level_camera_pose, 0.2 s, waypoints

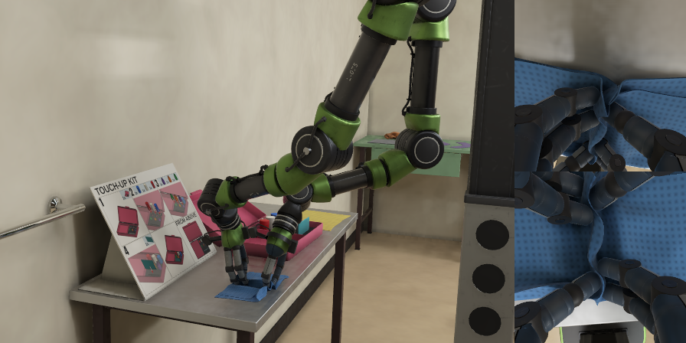R 39 550 1520, -22 97 12, 33 -5 94, 0, tips 0 -8 143, 12 6 147, -12 7 144. L -27 549 1541, 21 97 -12, 29 5 95, 0, tips 0 7 145, 12 -9 145, -12 -6 148. Base. Camera 1418, 0 17 99, 100 -2 0
R510638630478597512533495594000t500500500i500500500m500500500 L493637635521597488529505595000t500500500i500500500m500500500 B500500500

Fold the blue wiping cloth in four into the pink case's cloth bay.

R510638630479597512533495594000t500522488i500479489m500485493 L493638635521597488529505595000t500474485i500518492m500524487
